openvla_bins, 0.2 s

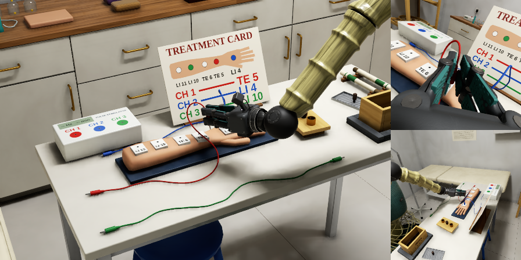R 42 -42 1570, -76 -10 64, 61 -42 67, 10. Camera 885, -3 -86 -51

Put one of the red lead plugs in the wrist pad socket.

112 132 136 146 137 156 12
